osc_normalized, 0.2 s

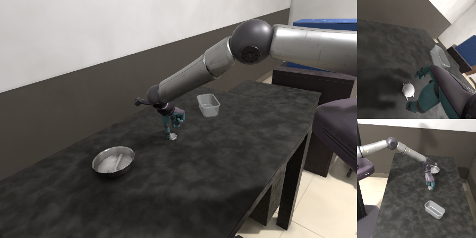R 452 553 38, 0 0 -100, 93 -36 0, 72, tips 15 5 125, 24 89 126, 6 95 125, -10 41 66, -21 39 60. Camera -364 513 537, 88 1 -48, -4 -99 -9

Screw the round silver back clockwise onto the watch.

[0.002, -0.001, 0.009, 0.000, 0.015, 0.535, -0.07, 0.000, 0.064, 0.001, 0.000, -0.050, 0.001, 0.000, -0.055, 0.000, 0.000, 0.000, 0.000, 0.000, 0.000, 0.000]
